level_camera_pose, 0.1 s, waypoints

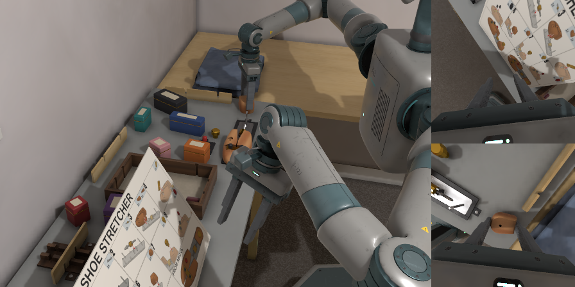R 133 870 1596, 0 100 0, -21 0 98, 69. L 58 713 755, -29 95 -6, -77 -20 61, 60. Base. Camera 905, 1 55 83, 100 -2 0
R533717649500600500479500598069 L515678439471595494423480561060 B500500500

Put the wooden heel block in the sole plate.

R533705648500600500479500598059 L515678439471596495423480560060 B499500500
